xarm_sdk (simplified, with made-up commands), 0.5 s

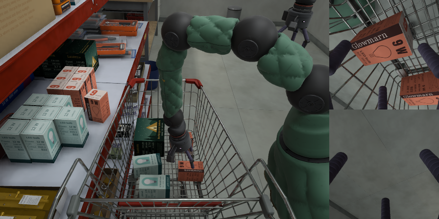R 492 55 1091, 0 0 -100, 0 100 0, 102. L 236 446 673, 1 -26 -97, -3 96 -26, 96. Camera -471 515 1474, 80 3 -60, 6 -100 2
right.set_servo_cartesian([492.5, 55.0, 1090.9, -179.9, -0.1, -180.0])
right.set_gripper_position(849)
left.set_servo_cartesian([236.4, 445.8, 672.7, -164.9, 0.3, -178.0])
left.set_gripper_position(799)

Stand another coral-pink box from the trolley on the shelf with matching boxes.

right.set_servo_cartesian([492.5, 55.1, 1090.9, -179.9, -0.1, -180.0])
left.set_servo_cartesian([236.2, 447.3, 611.3, -165.2, -0.1, -177.5])
